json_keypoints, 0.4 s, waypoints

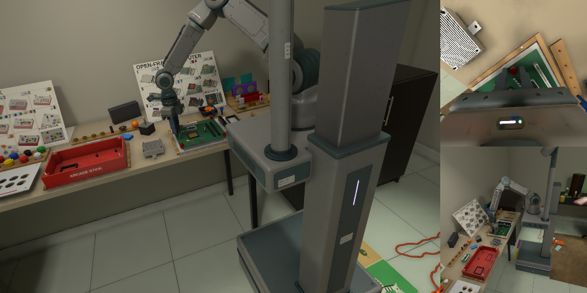R 432 373 42, 0 0 -100, 84 -54 0, 25. Base. Camera -582 492 544, 81 -25 -52, -35 -93 -11
{"arm": {"points": [431.5, 373.3, 162.3, 413.0, 385.0, 42.2, 450.4, 360.8, 42.4]}, "base": [0.0, 0.0, 0.000]}

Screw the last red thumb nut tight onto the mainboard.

{"arm": {"points": [432.7, 373.2, 163.4, 420.4, 381.0, 43.3, 445.2, 364.8, 43.4]}, "base": [0.0, 0.0, -0.001]}
